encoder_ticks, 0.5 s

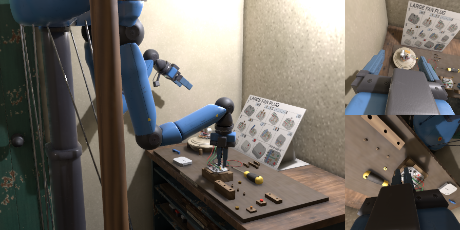R joints -1 5 105 1 -111 130, 451 -205 106, -3 1 -100, -78 63 3, 11. L joints 7 2 142 6 -95 -5, 513 250 348, 77 0 -64, 0 -100 0, 94. Torso joints 832. Base. Camera -318 -1448 638, 40 89 -23, 91 -41 -2
2033,2099,3243,2055,784,3532,11,2132,2071,3669,2112,971,1996,94,832,0,0,2048

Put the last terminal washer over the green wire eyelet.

1999,2106,3201,2060,819,3528,10,2134,2071,3668,2114,971,1996,94,832,0,0,2048
